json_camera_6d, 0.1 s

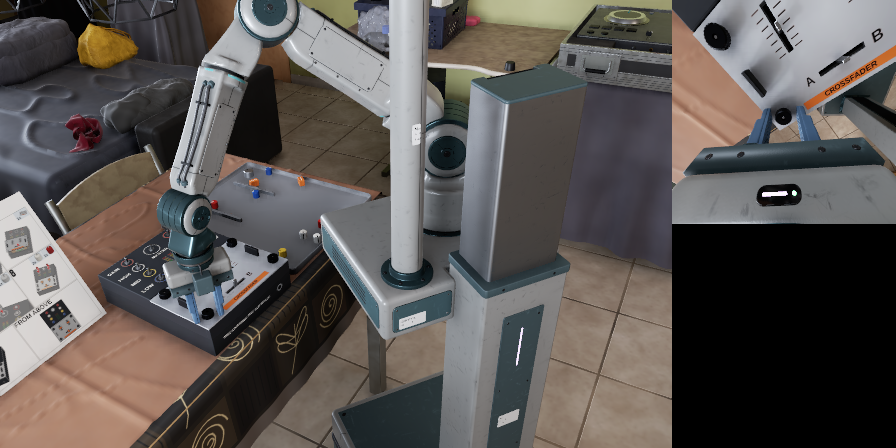R -239 164 1128, 5 82 56, 90 -28 33, 35. Base. Camera 842, -6 -83 -56
{"arm": {"position": [-0.239, 0.164, 1.128], "rotation": [-0.431, -0.492, 0.756, 0.901, -0.282, 0.330], "gripper": 0.035}, "base": [0.000, 0.000, 0.000]}

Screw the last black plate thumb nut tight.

{"arm": {"position": [-0.239, 0.164, 1.129], "rotation": [-0.814, -0.287, 0.506, 0.579, -0.484, 0.657], "gripper": 0.035}, "base": [0.000, 0.000, 0.000]}
